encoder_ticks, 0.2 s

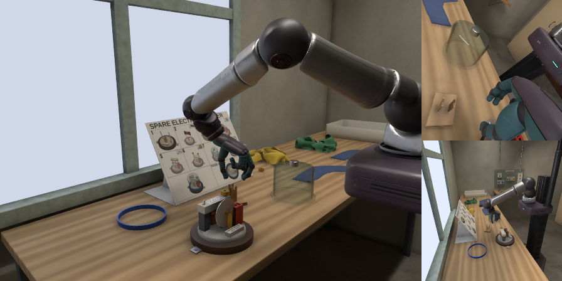R joints -56 66 -55 79 30 90 137, 478 143 127, 0 0 -100, -75 -66 0, 39, tips 15 20 124, 23 74 126, 6 74 125, -10 40 66, -22 39 60. Torso joints 734. Base. Camera -126 844 439, 69 -69 -21, -71 -71 -2
1410,2802,1424,2946,2387,3072,3610,39,15,20,124,23,74,126,6,74,125,-10,40,66,-22,39,60,734,0,0,2048

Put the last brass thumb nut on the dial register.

1421,2806,1412,2999,2303,2919,3402,39,15,20,124,23,74,126,7,74,125,-10,40,66,-21,39,60,734,0,0,2048
